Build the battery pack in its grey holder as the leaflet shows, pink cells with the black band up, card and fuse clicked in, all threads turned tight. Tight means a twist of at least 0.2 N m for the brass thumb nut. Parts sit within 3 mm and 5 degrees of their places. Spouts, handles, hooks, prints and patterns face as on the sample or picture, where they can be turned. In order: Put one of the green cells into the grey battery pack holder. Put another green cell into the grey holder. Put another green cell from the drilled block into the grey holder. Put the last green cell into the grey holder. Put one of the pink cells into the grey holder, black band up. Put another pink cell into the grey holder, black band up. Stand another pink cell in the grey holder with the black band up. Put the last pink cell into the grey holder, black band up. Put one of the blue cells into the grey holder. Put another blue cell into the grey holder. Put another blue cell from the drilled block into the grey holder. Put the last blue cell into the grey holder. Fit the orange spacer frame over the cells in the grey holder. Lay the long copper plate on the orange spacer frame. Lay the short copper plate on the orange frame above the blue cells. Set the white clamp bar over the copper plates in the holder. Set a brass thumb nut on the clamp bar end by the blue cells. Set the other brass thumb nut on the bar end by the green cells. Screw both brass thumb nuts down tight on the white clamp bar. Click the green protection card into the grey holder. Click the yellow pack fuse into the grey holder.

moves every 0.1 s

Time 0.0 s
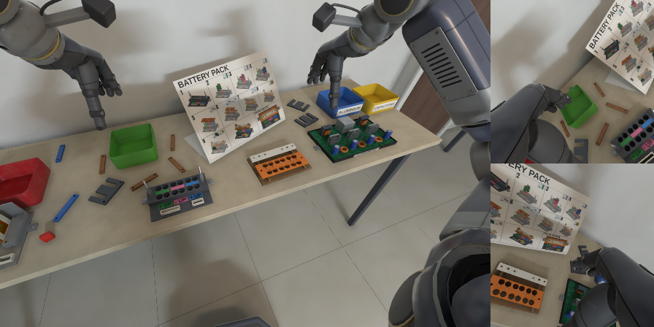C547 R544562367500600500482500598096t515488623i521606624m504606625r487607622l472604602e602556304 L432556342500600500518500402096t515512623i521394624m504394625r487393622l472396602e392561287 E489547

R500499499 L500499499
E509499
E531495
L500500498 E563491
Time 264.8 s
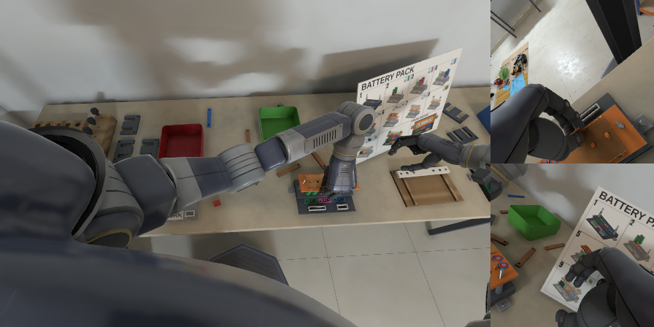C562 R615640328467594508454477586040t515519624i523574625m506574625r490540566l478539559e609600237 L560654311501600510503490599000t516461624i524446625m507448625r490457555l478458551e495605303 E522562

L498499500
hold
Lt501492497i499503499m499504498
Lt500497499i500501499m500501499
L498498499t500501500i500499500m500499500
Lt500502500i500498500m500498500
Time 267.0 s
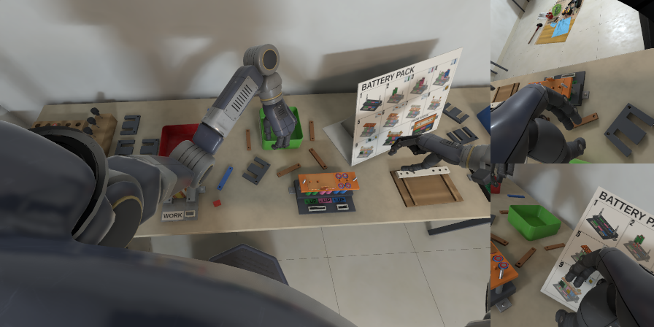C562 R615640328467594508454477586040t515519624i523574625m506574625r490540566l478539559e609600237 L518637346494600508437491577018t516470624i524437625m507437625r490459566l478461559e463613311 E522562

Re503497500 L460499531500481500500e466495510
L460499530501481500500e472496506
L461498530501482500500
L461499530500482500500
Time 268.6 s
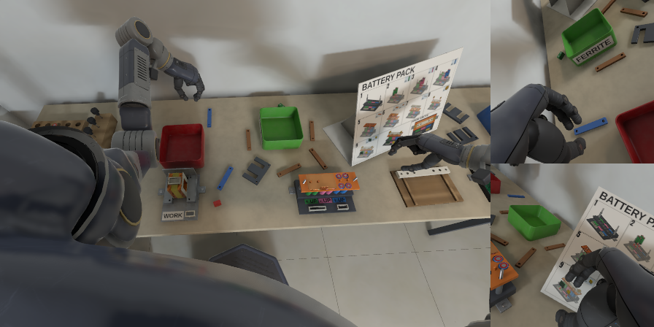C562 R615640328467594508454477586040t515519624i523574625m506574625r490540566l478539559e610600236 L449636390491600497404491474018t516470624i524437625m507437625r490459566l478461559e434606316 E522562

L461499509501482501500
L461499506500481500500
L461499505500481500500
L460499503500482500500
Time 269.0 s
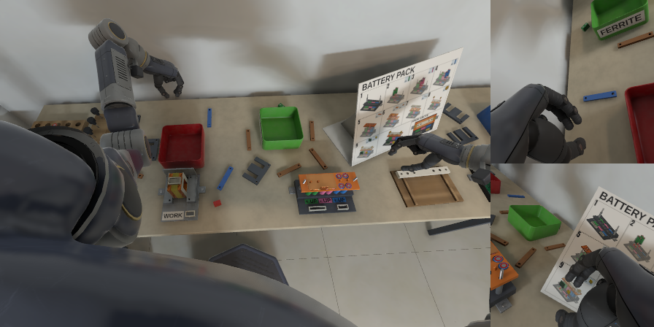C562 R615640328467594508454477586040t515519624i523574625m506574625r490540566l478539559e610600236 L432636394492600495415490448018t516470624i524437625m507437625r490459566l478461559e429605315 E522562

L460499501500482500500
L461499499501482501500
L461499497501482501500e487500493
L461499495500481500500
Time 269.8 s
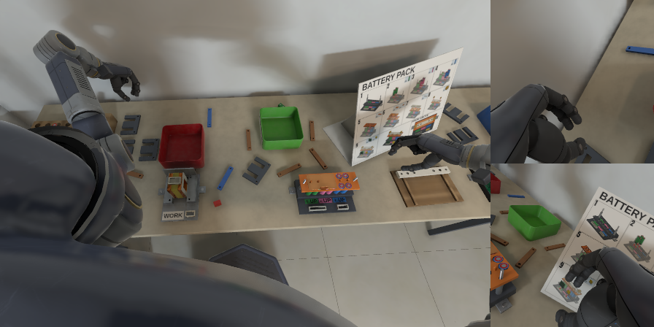C562 R615640328467594508454477586040t515519624i523574625m506574625r490540566l478539559e610600236 L399636391496600491454490412018t516470624i524437625m507437625r490459566l478461559e420605309 E522562

L461499486500481500500
L461499484500482500500
L460499482500482501500
L460499480500481501500
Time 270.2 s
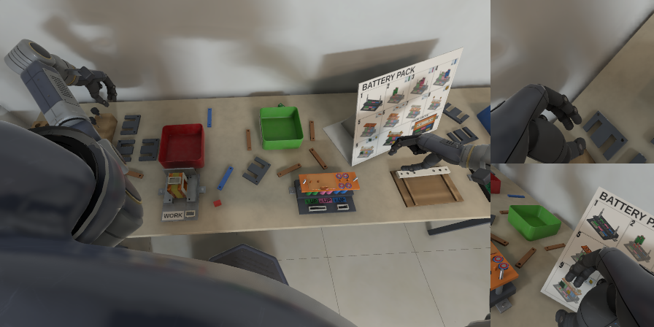C562 R616640328467594508454477586040t515519624i523574625m506574625r490540566l478539559e611600236 L379636384498599490484490402018t516470624i524437625m507437625r490459566l478461559e416605306 E522562

L460499478500481500500
L460499476500482500500
L460499474500482501500
L460499472500482501500
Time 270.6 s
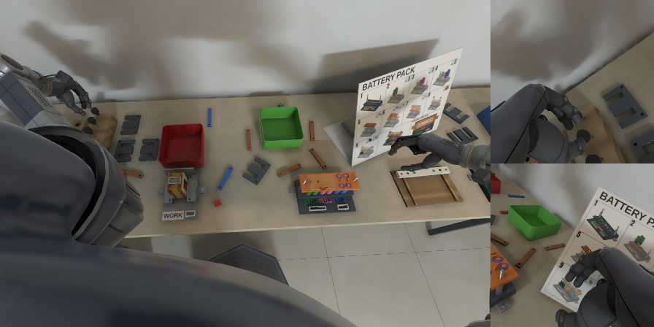C562 R616640328467594508454477586040t515519624i523574625m506574625r490540566l478539559e611600237 L361636374501600490513490401018t516470624i524437625m507437625r490459566l478461559e413605302 E522562

L460499471500482500500
L460499469500481500500
L459499467500481501500
L460499464500482501500
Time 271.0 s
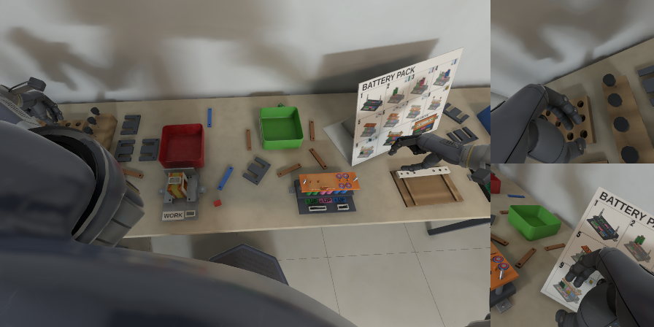C562 R616640328467594508454477586040t515519624i523574625m506574625r490540566l478539559e611600237 L343636361504600491540490409018t516470624i524437625m507437625r490459566l478461559e408605298 E522562

L460499463500482500500
L461499463500482500500
L461499463500481501500
L464501466500481501500
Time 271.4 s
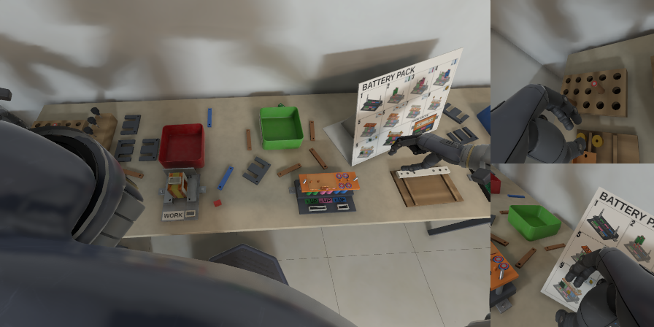C562 R616640329467594508454477586040t515519624i523574625m506574625r490540566l478539559e611600237 L326636345506600492564490424018t516470624i524437625m507437625r490459566l478461559e403602293 E522562

L468503470500482501500
L474505474500482501500
L479507479501481501500
L485509485501481501500
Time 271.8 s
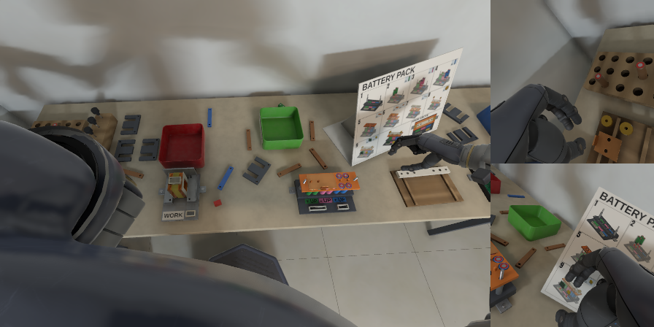C562 R616640329467594508454477586040t515519624i523574625m506574625r490540566l478539559e611600237 L314638334507600495583491445018t516470624i524437625m507437625r490459566l478461559e400600291 E522562

L490511489501482502500
L495514493500482502500
L499515497500482502500
L501515499501482502500
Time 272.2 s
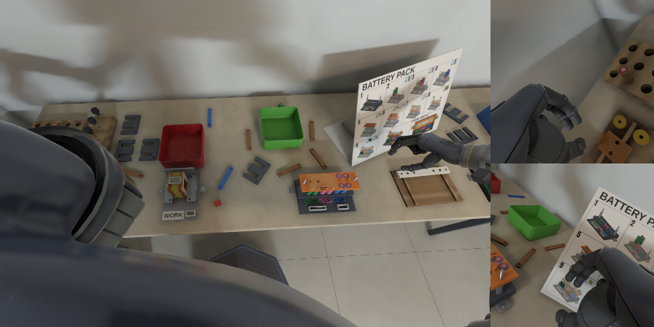C562 R616640329467594508454477586040t515519624i523574625m506574625r490540566l478539559e611600237 L311644332506600498595493470018t516470624i524437625m507437625r490459566l478461559e402602291 E522562

L501514499501483502500
L501509498500489502500
L501503499500496501500
hold
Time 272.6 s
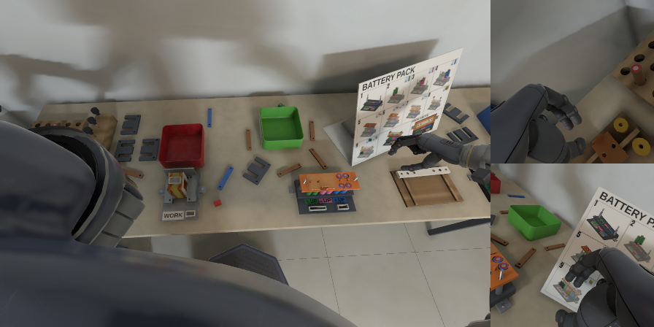C562 R616640329467594508454477586040t515519624i523574625m506574625r490540566l478539559e611600237 L311649332504600499599496487018t516470624i524437625m507437625r490459566l478461559e404603292 E522562

hold
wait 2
L501499498
L502499498
hold
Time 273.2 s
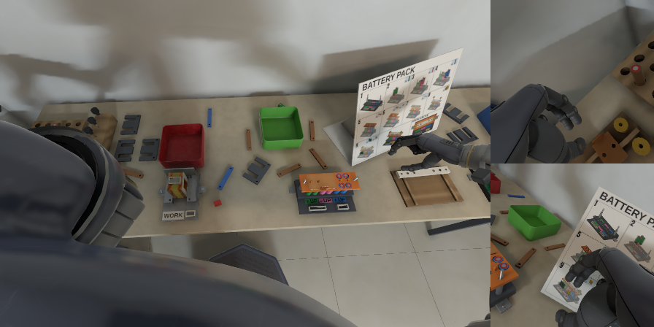C562 R616640329467594508454477586040t515519624i523574625m506574625r490540566l478539559e611600237 L311648331504600499599496487018t516470624i524437625m507437625r490459566l478461559e404604292 E522562

hold
hold
L500506499500492501500
L501513499500485501500
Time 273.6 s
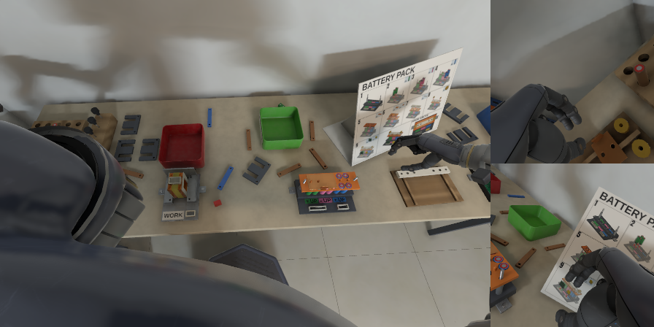C562 R616640329467594508454477586040t515519624i523574625m506574625r490540566l478539559e611600237 L311651332503600500600497495018t516470624i524437625m507437625r490459566l478461559e404604293 E522562

L501517499500485501500
L500517499500489502500
L500517499500494501500
L501516498501497500500
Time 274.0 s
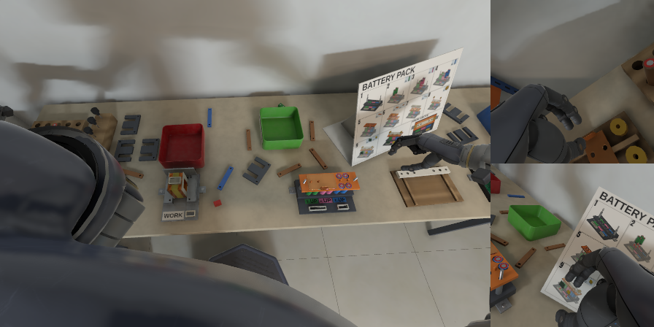C562 R616640329467594508454477586040t515519624i523574625m506574625r490540566l478539559e611600237 L311658331502600500600498509018t516470624i524437625m507437625r490459566l478461559e405603294 E522562

L500509498
hold
L500499499
hold
L501500499
L501507500499500501500
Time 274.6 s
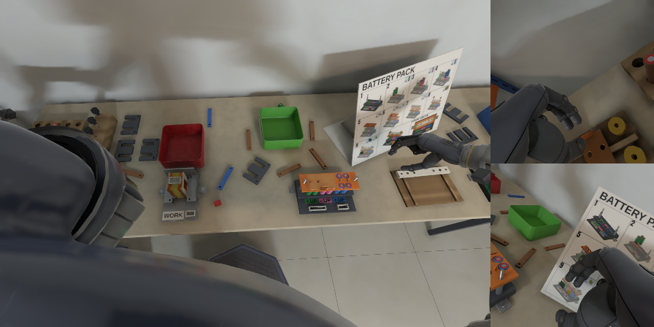C562 R616640329467594508454477586040t515519624i523574625m506574625r490540566l478539559e611600237 L311660331502600501600498509018t516470624i524437625m507437625r490459566l478461559e405603294 E522562

L500514501t499497500i500503500m500504500
L500515500t499496500m500505500
L500513500500500501500i500504500
L500508499t500496500i500504500m500505500
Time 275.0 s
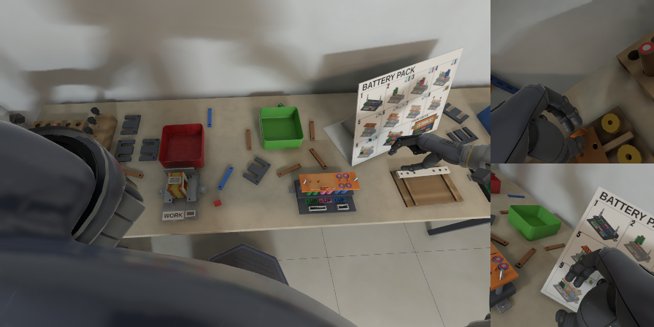C562 R616640329467594508454477586040t515519624i523574625m506574625r490540566l478539559e611600237 L311667332501600500600499510011t515466624i524440625m507441625r490459566l478461559e404602294 E522562

Lt500497500m500505500
Lt500497500i500504500m500505500
Lt500497500i500504500m500505500
Lt500496500i500504500m500504500
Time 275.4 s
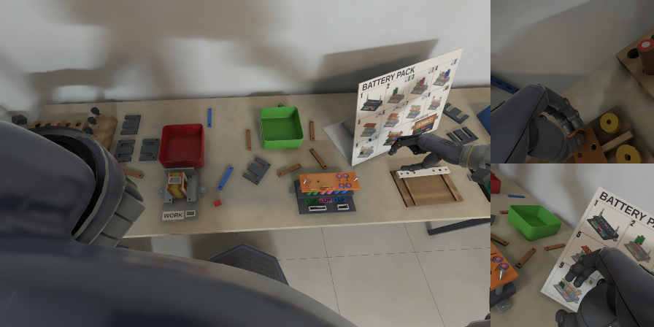C562 R616640329467594508454477586040t515519624i523574625m506574625r490540566l478539559e611600237 L311667332500600500600500509003t515463624i524444625m507446626r490459566l478461559e404602294 E522562

Lt500498500i500504500m500501499
Lt500499500m499502499
Lt500496498i499501499m499504498
Lt501491497i498502499m499506498r500500497l501499498
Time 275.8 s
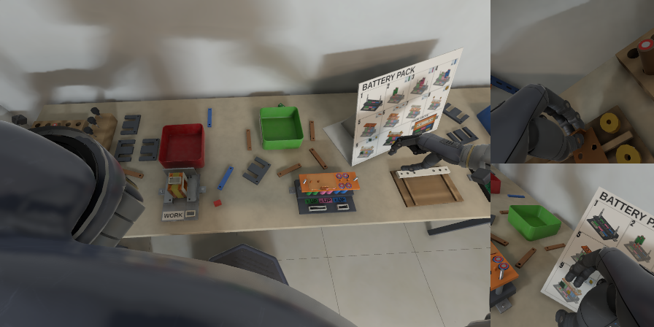C562 R616640329467594508454477586040t515519624i523574625m506574625r490540566l478539559e611600237 L311667332500600500600500509001t515463625i524447625m506448625r490459566l478461559e404602294 E522562

Lt501488496i498503498m500506497
Ll501500497
Li499505498r500500497l500500498
L500497499m499505498l500500498
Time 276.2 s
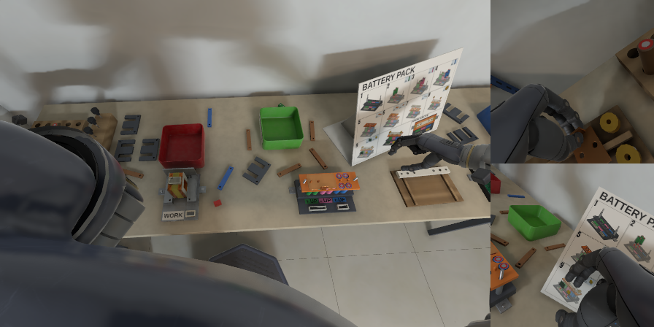C562 R616640329467594508454477586040t515519624i523574625m506574625r490540566l478539559e611600237 L311667332501600500600500509000t515461624i523446625m507449625r490460563l479461557e404602294 E522562

L501488499r500500497l500500498
L501477500r500500497l501499498
L504464502500504500500
L509454504500509500500r500499497l500499498
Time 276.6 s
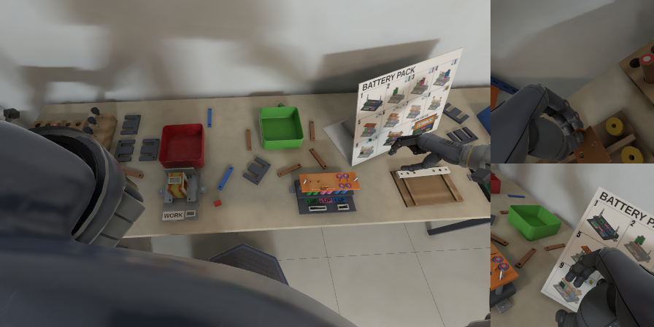C562 R616640329467594508454477586040t515519624i523574625m506574625r490540566l478539559e611600237 L311661332500600500600500509000t515461624i523446625m506449625r490460560l479460554e406604294 E522562

L515452508500513500500
L520455512500517499500
L524464516500519499500r499499498l500499498
L527473517500519500500
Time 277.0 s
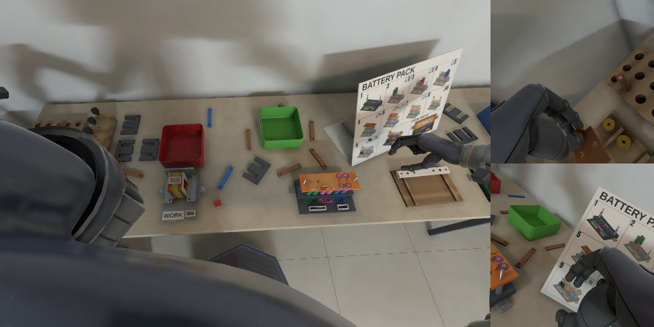C562 R616640329467594508454477586040t515519624i523574625m506574625r490540566l478539559e611600237 L320639338500600500599500484000t515461624i523446625m506449625r490459557l479459552e410608294 E522562

L529483519500519500500
L530489520500518499500
L531495520500518499500
L532498521500519500500
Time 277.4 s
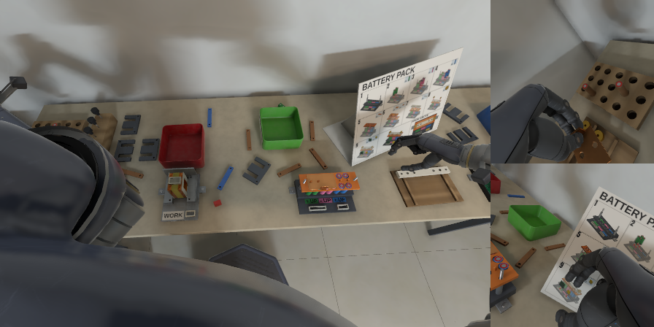C562 R616640329467594508454477586040t515519624i523574625m506574625r490540566l478539559e611600237 L333634347500600499590499456000t515461624i523446625m506449625r490458556l478458551e415612294 E522562

L532500521501519500500t499490496r500499500
L533500521501518499500
L532499521500518499500
L532499521500519500500e505504498
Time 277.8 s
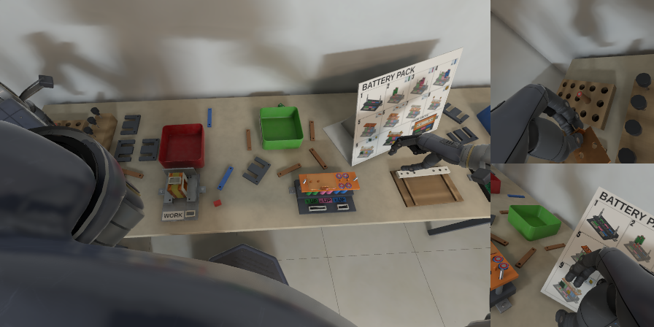C562 R616640329467594508454477586040t515519624i523574625m506574625r490540566l478539559e611600237 L348634357500600499574499433000t514462624i523447625m506449625r490457556l478458551e419615293 E522562

L532499521500519500500
L532499520500518499500
L533499520500518499500
L533500519501519500500
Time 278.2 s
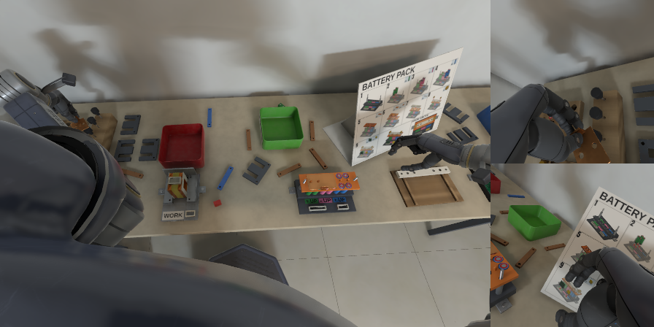C562 R616640329467594508454477586040t515519624i523574625m506574625r490540566l478539559e611600237 L360634365500600499555499417000t514462624i523447625m506449625r490457556l478458551e421616293 E522562

L532499517501519500500
L533499516500518499500
L533500515500518499500
L533499514500519500500i500503499
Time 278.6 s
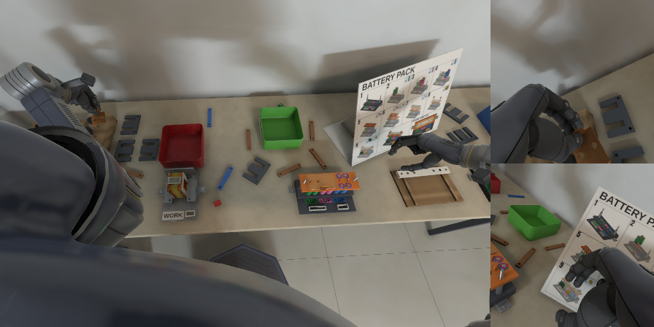C562 R616640328467594508454477586040t515519624i523574625m506574625r490540566l478539559e611600237 L377634374500600499526499403000t514462624i523447625m506449625r490457556l478458551e423617295 E522562

L533499513500518500500
L533499512500518500500
L533499510500519499500
L533499508500519499500
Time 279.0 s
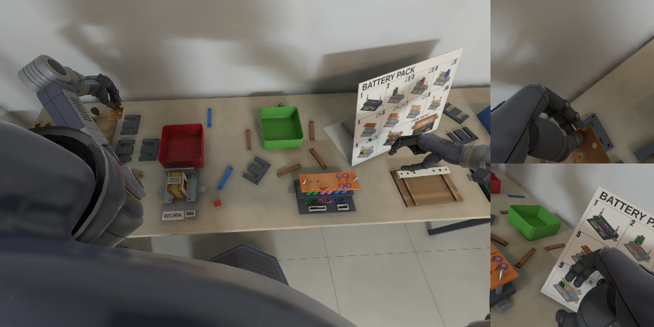C562 R615640328467594508454477586040t515519624i523574625m506574625r490540566l478539559e610600237 L391634380500600499497499400000t514462624i524447625m506449625r490457556l478458551e425616296 E522562

L533500507500518500500
L533500506500518500500
L534499505500518499500
L534499504500519499500
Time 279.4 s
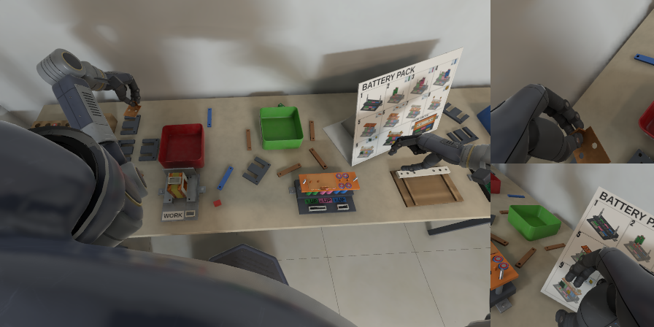C562 R615640328467594508454477586040t515519624i523574625m506574625r490540566l478539559e610600237 L406634383499600499469499405000t514462624i524447625m506449625r490457556l478458551e426616298 E522562

L534500503500519500500
L533500501500518500500
L534499500500518500500e501498503
L534499499500518500500
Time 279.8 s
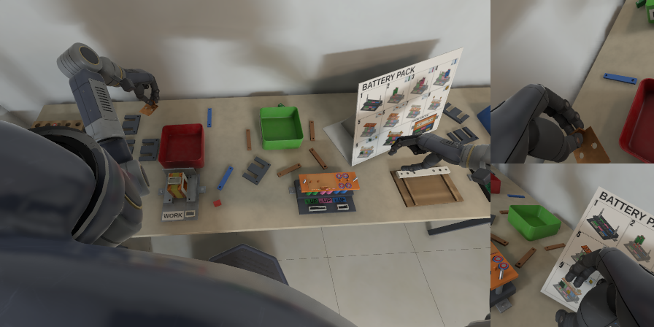C562 R615640328467594508454477586040t515519624i523574625m506574625r490540566l478539559e610600236 L421635384499600499444498417000t514462624i524447625m506449625r490457556l478458551e427616300 E522562

L534499497500519500500
L535500496500519499500
L535500495500518499500
L535500493500518500500
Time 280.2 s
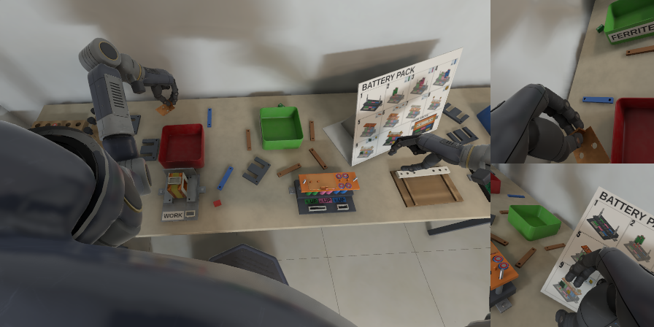C562 R615640328467594508454477586040t515519624i523574625m506574625r490540566l478539559e610600236 L435635383499600499425499434000t514462624i524447625m506449625r490457556l478458551e429615302 E522562

L535499492500519500500
L534499491500519500500
L534500489500518500500
L535500488500518500500
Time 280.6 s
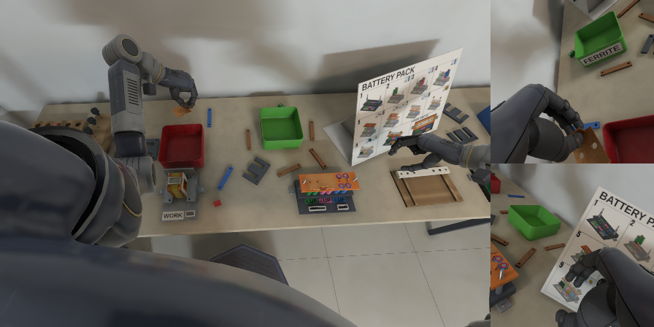C562 R615640328467594508454477586040t515519624i523574625m506574625r490540566l478539559e610600236 L452635379498600500408498461000t514462624i524447625m506449625r490457556l478458551e432615303 E522562

L535500487499518500500
L536499486499518500500
L535500485500519500500
L535500483500519500500
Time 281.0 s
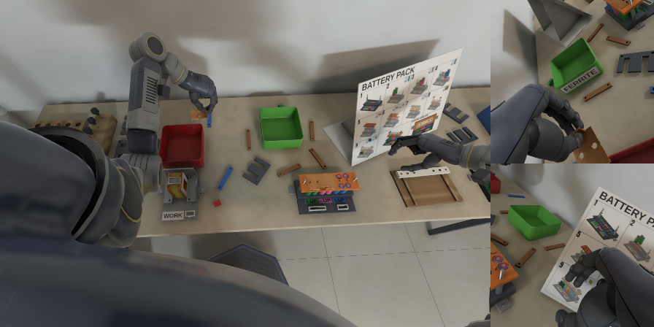C562 R615640328467594508454477586040t515519624i523574625m506574625r490540566l478539559e610600236 L468635373497600500401497489000t514462624i524447625m506449625r490457556l478458551e436615306 E522562

L535500482500518500500
L536500480500518500500
L536500479500518500500
L536500478500519500500
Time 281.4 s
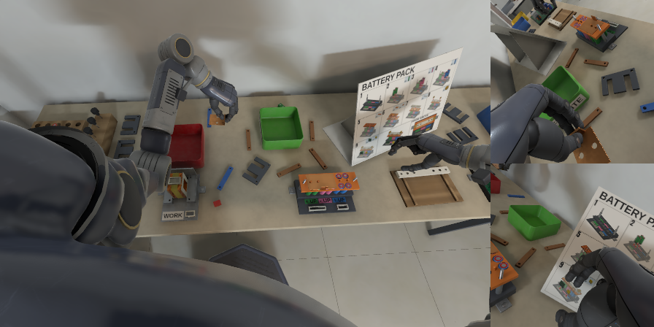C562 R615640328467594508454477586040t515519624i523574625m506574625r490540566l478539559e610600236 L482636366497600501401497513000t514462624i524447625m506449625r490457556l478458551e441616307 E522562

L536500477500519500500e509497507
L536500477500518500500
L535499475500518500500
L535500474500518500500
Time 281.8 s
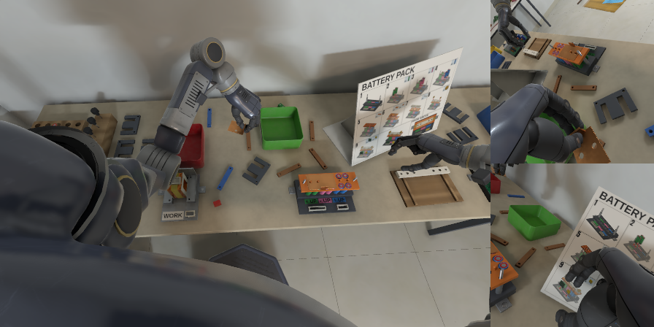C562 R615640328467594508454477586040t515519624i523574625m506574625r490540566l478539559e610600236 L500636355497600502410496544000t514462624i524447625m506449625r490457556l478458551e446615309 E522562

L536500474500518500500
L536500474500519500500
L536500474500519500500
L535500475500518500500
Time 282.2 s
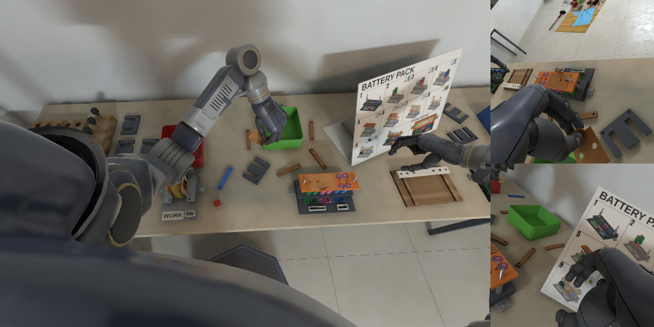C562 R615640328467594508454477586040t515519624i523574625m506574625r490540566l478539559e610600236 L517636343497600503427495568000t514462624i524447625m506449625r490457556l478458551e453613312 E522562

L535500475500518499500
L536500474500518499500
L536500474500518500500
L535500474500519500500
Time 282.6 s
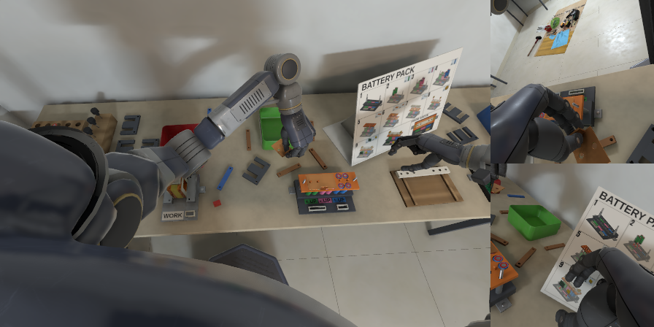C562 R615640328467594508454477586040t515519624i523574625m506574625r490540566l478539559e610600236 L533636332497600504449495586000t514462624i524447625m506449625r490457556l478458551e464609316 E522562

L535500474500519500500
L535500474500518500500
L533502476501517499500
L530504478501515499500
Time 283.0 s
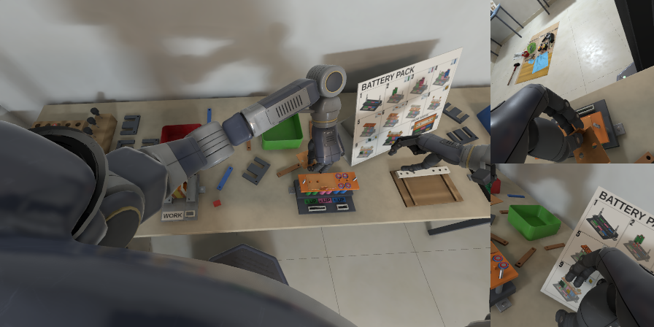C562 R615640328467594508454477586040t515519624i523574625m506574625r490540566l478539559e610600236 L549637321498600505475495597000t514462624i524447625m506449625r490457556l478458551e479603317 E522562

L521507484500511500500
L511508491500507500500
L503505496500503499500
hold
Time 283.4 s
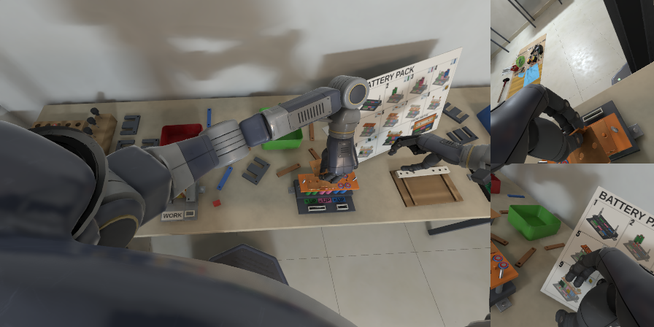C562 R615640328467594508454477586040t515519624i523574625m506574625r490540566l478539559e609600236 L555640317499600505487495599000t514462624i524447625m506449625r490457556l478458551e486599316 E522562

R498499499
hold
hold
hold
hold
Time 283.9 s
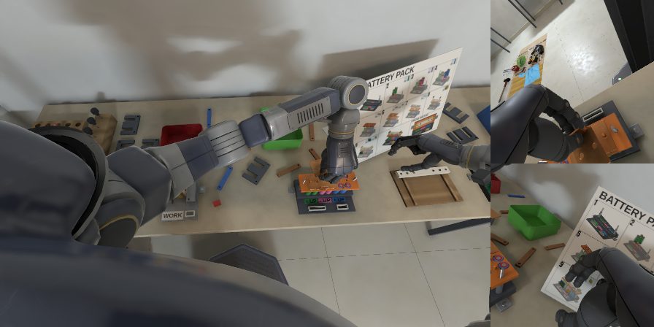C562 R615640328467594508454477586040t515519624i523574625m506574625r490540566l478539559e610600236 L555640317499600505486495599000t514462624i524447625m506449625r490457556l478458551e486600316 E522562

L497500500
hold
hold
hold
B501499499
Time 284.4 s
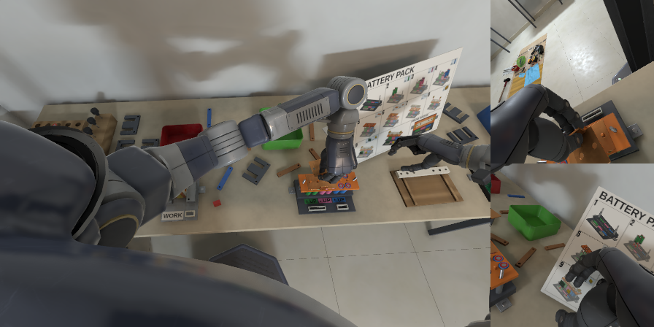C562 R615640328467594508454477586040t515519624i523574625m506574625r490540566l478539559e610600236 L555641317499600505486495599000t514462624i524447625m506449625r490457556l478458551e486600316 E522562

B505492492
L499499499 B512479480
R502501499500500500500 B517469471
R507503499 B518469471
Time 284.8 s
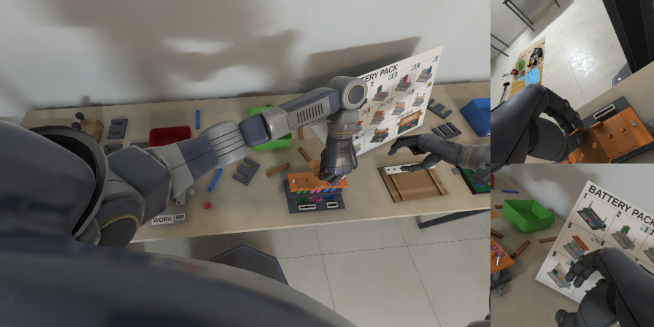C562 R616640328468594508454477586040t515519624i523575625m506574625r490540566l479539559e613600237 L556640317500600505486495599000t514462624i524447625m506449625r490457556l478458551e489600316 E522562

B512479480
B505492493
hold
hold
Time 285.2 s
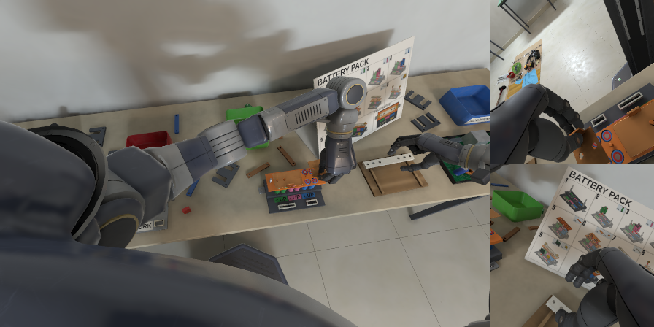C562 R613641328466594508454477586040t515519624i523575625m506574625r490540566l479539559e605600236 L553641317498600505486495599000t514462624i524447625m506449625r490457556l478458551e480600316 E522562

hold
hold
hold
hold
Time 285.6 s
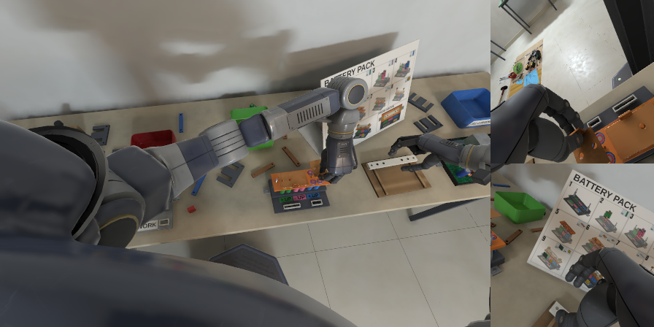C562 R616640328468594508454477586040t515519624i523575625m506574625r490540566l479539559e611600237 L556640317499600505486495599000t514462624i524447625m506449625r490457556l478458551e487600316 E522562

hold
hold
hold
L497506499
